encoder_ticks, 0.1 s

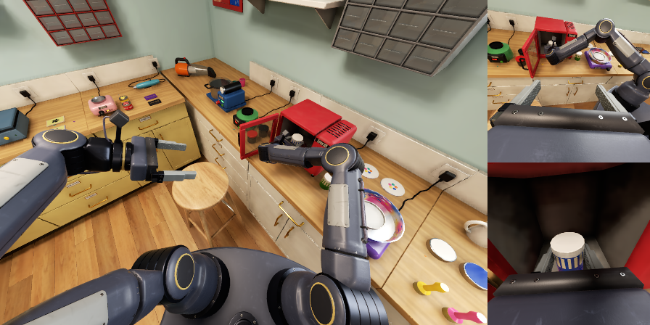R joints -1 73 28 72 48 -90 122, 701 -171 966, 68 -69 -24, -71 -70 0, 53. L joints 12 -26 -10 120 39 74 92, 306 206 1212, 45 -75 -49, -83 -56 9, 110. Torso joints 535. Camera 48 12 1544, 63 9 -77, 14 -99 0
2035,2881,2369,2871,2591,1029,3432,53,2186,1747,1931,3417,2493,2887,3097,110,535

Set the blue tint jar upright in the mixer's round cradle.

2060,2890,2357,2814,2573,1092,3407,43,2186,1747,1931,3417,2493,2887,3097,110,535
